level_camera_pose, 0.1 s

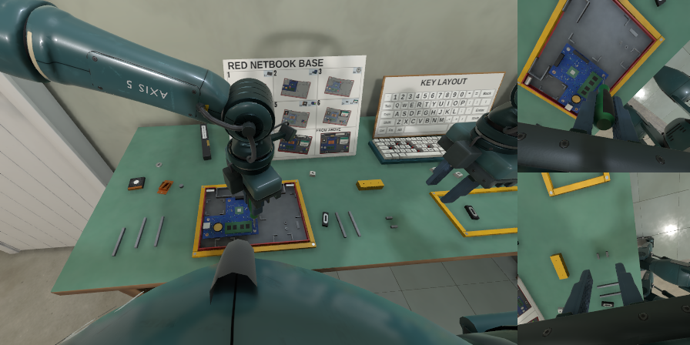R 366 324 249, 0 100 0, 9 0 -100, 34. L -11 346 228, 0 100 0, 50 0 -87, 22. Base. Head -5 48. Camera 1299, 0 74 67, 100 0 0
R592581312500600500509500400034 L497586307500600500550500413022 B500500500 E500500

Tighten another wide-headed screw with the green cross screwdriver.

L497587307500600500500500400000
